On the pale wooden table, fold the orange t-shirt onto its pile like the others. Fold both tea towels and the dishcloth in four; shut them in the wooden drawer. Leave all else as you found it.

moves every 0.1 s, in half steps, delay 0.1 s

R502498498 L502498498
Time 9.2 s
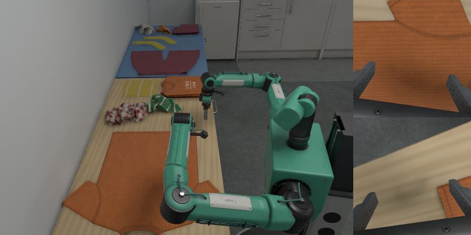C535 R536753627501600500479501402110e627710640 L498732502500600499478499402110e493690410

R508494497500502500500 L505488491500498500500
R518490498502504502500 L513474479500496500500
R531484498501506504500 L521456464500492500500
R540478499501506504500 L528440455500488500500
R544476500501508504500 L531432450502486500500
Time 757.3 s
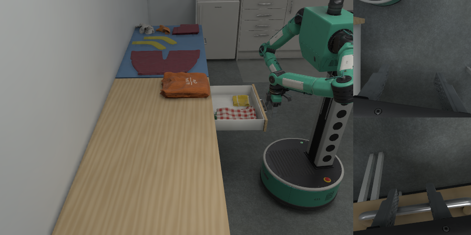C535 R648803712451587501498500400043e663728799 L624742608500600500497500400069e670661531

R461496503e478488499
R457496503
R451496502
R447496503
R445496503498502502500
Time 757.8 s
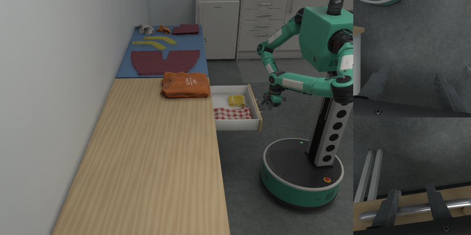C535 R639803712451587501498501400043e658726799 L624742608500600500497500400069e670661531

R443496503e476486499
R443496503e474486497
R443494503e478488497
R445494503e480488497
R443494503
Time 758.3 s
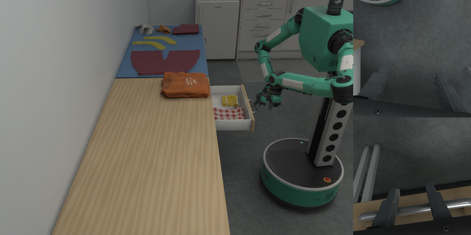C535 R627803713451587501499500400043e653723799 L624742608500600500497500400069e670661531

R443494503
R445494503
R443494503
R443494503e479488493
R445494503e477488493
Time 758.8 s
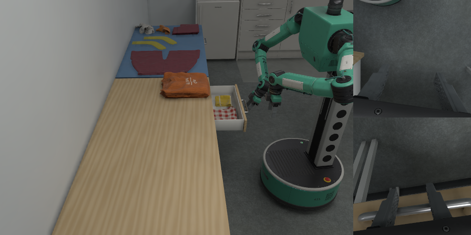C535 R614803713451587501499501400043e649720798 L624742608500600500497500400069e670661531

R445494503e479488493
R445494503
R443494503
R445492503
R445492503
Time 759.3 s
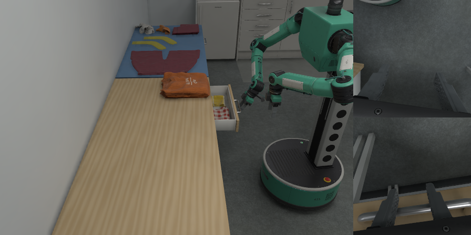C535 R602803713451587501499501400043e645718796 L624742608500600500497500400069e670661531

R445492503
R443492503e477488489
R443492503e477488487
R443492503e481490488
R445492501e481490488
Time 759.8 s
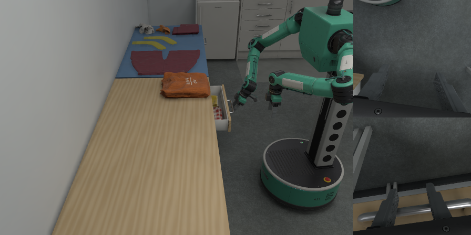C535 R589804714451587502499501400043e640716794 L624742608500600500497500400069e670661531

R445492503
R449492502
R451492502
R453492502
R457492503498502502500
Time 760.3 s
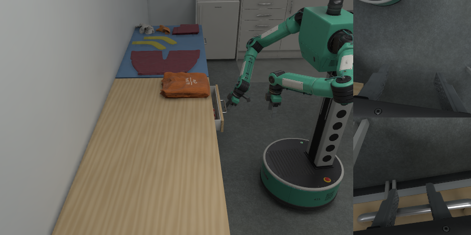C535 R577804714451587502498501400043e636714790 L624742608500600500497500400069e670661531

R466492502
R467492502
R471492502
R476492501
R482492502e491492495
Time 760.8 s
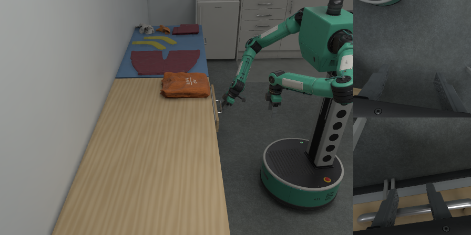C535 R570804714451587501498501400043e634714788 L624742608500600500497500400069e670661531

hold
hold
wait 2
R490490501
R486490502
R484490502
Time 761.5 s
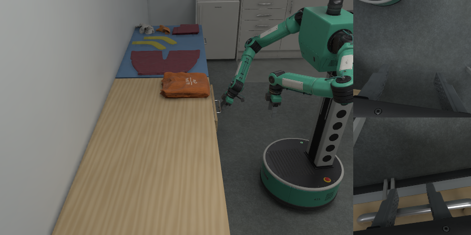C535 R568804714451587501498501400043e633713787 L624742608500600500497500400069e670661531

R484490502
R484490502
R484490502
R484490502498504504500
R484490502
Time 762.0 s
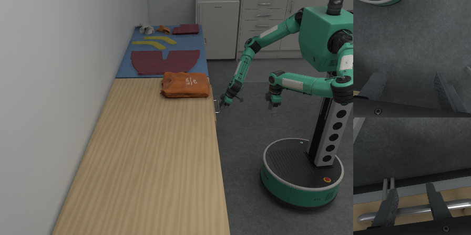C535 R566804714451587501499501400043e632713786 L624742608500600500497500400069e670661531

R484490502
R484488502
R484488502
R484488502
R484488502
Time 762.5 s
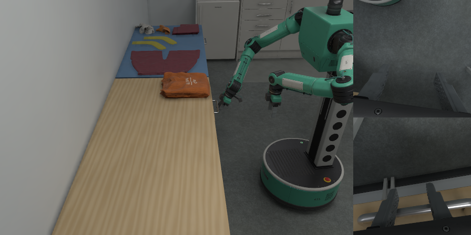C535 R564804715451587501498500400043e632713786 L624742608500600500497500400069e670661531

R482488502
R482488502
R484488502
R484488502
R483486504
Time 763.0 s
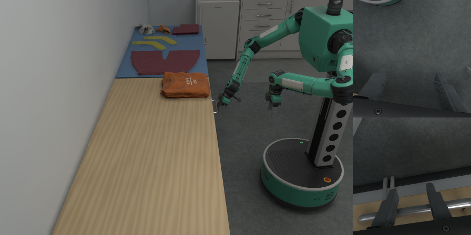C535 R562804715451587502498501400043e631713785 L624742608500600500497500400069e670661531

R481486504
R481486504
R479486503
R502498500500500500500
hold
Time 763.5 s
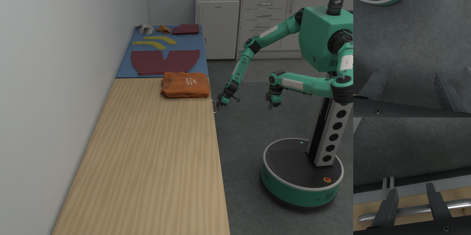C535 R561804715451587501498501400043e631713784 L624742608500600500497500400069e670661531

hold
R500498502
hold
hold
R518496502500502502508
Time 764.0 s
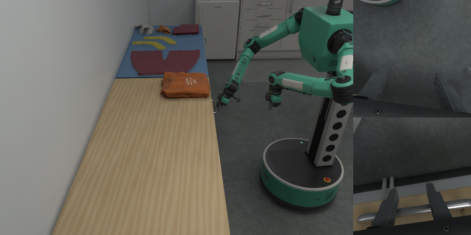C535 R561804714451587501499501400043e631713784 L624742608500600500497500400069e670661531

R536492503499502504517
R556482503
R566472501499502504513e518498533
R564460500499502506500e516492534
R559452500499500504511
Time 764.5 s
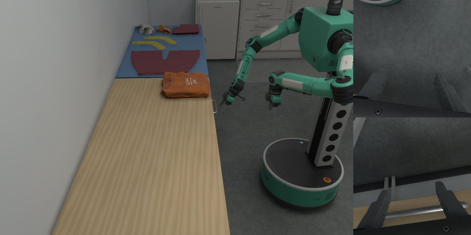C535 R572800715449586502497500400073e635713790 L624742608500600500497500400069e670661531

R550444500499500504500
R546440500499500504511
R544436500
R540434499500500502510e499480520
R534432500e494476517
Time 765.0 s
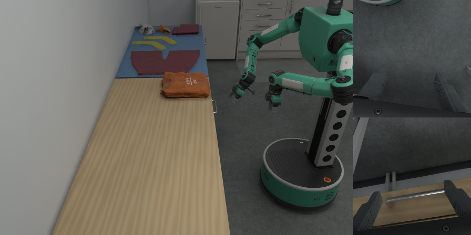C535 R585785714446584501497499400095e639710799 L624742608500600500497500400069e670661531

R530432500502500500505
R522444501
R514460500
R506480501
hold
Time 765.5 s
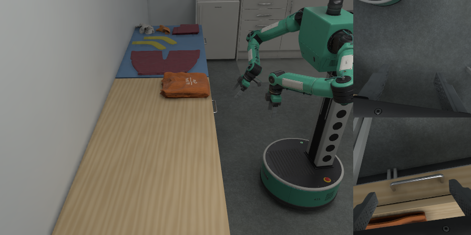C535 R592770714445584502497500400110e638705803 L624742608500600500497500400069e670661531

hold
hold
R502498500
hold
hold
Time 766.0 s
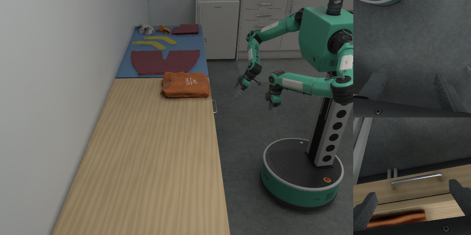C535 R592769714445584502497500400110e638705803 L624742608500600500497500400069e670661531

hold
hold
hold
hold
hold
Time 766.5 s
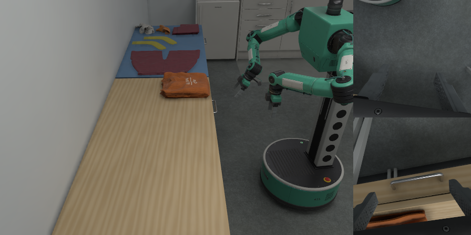C535 R592769714445584502497500400110e638705803 L624742608500600500497500400069e670661531

done
